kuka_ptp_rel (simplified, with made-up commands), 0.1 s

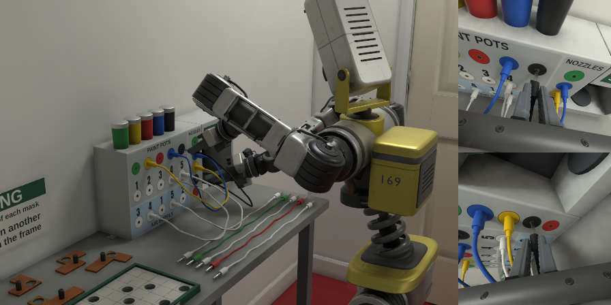R joints 83 49 -115 105 -24 -30 -7, 566 -126 93, 82 47 -33, 0 -57 -82, 13. L joints 115 0 -119 91 56 -66 -74, 566 -50 215, 82 0 -57, -1 -100 0, 13. Torso joints 383. Base. Camera -439 1338 756, 51 -80 -31, -84 -54 0

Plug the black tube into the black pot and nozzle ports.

R: PTP_REL {A1 -0.02, A2 -0.88, A3 0.28, A4 -1.55, A5 0.53, A6 0.38, A7 0.12}
R: GRIP(0.4)
L: PTP_REL {A1 -0.56, A2 -0.14, A3 -0.15, A4 -1.61, A5 0.05, A6 0.81, A7 -1.04}
L: GRIP(0.0)
